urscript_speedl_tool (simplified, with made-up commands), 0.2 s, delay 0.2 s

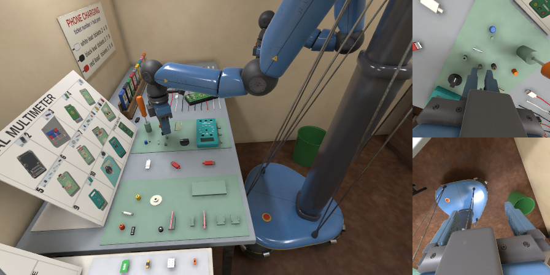R 254 411 975, 0 100 0, 36 0 93, 94. L -173 465 601, 0 100 1, -44 0 90, 18. Base. Camera 509, -3 65 76, 100 4 0

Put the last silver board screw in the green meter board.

right: speedl(in_tool([0.000, 0.000, 0.000, 0.00, 0.00, 0.00]), a=5)
right: rq_move(0)
left: speedl(in_tool([0.000, 0.000, 0.000, 0.00, 0.00, 0.00]), a=5)
left: rq_move(206)
set_base([0.000, 0.000, 0.00])
